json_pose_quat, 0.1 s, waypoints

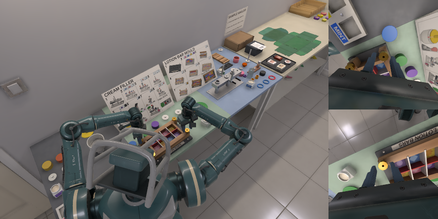R 426 -319 93, 0 0 -100, -26 96 0, 39. L 427 -38 92, -1 0 -100, 98 -18 -1, 39. Base. Camera -265 -69 1056, 67 -12 -73, -22 -97 -5
{"right": {"position": [0.426, -0.319, 0.093], "rotation": [0.001, 0.133, -0.991, 0.001], "gripper": 0.039}, "left": {"position": [0.427, -0.038, 0.092], "rotation": [0.004, -0.769, -0.640, 0.001], "gripper": 0.039}, "base": [0.000, 0.000, 0.000]}

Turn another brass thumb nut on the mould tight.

{"right": {"position": [0.426, -0.319, 0.077], "rotation": [0.000, 0.132, -0.991, 0.000]}, "left": {"position": [0.429, -0.038, 0.078], "rotation": [0.003, -0.769, -0.640, 0.001]}, "base": [0.000, -0.001, 0.000]}
